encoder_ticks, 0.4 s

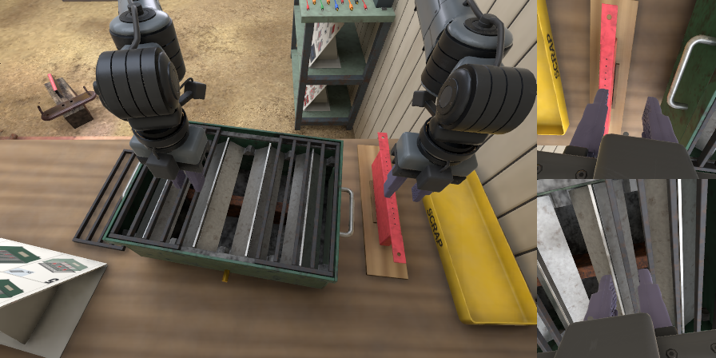R joints -12 8 -24 113 12 -98 18, 328 -143 231, 0 -1 -100, -9 -100 1, 26. L joints -21 1 -2 116 -1 -95 -2, 308 235 218, 0 0 -100, -8 -100 0, 38. Torso joints 763. Base. Camera 558 24 640, -51 -6 -86, -9 100 -1
1906,2140,1773,3328,2190,932,2252,26,1807,2057,2025,3365,2039,970,2027,38,763,0,0,2048

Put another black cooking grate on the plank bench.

2025,2098,1609,3219,2204,925,2391,26,1807,2056,2026,3366,2039,969,2026,38,763,0,0,2048
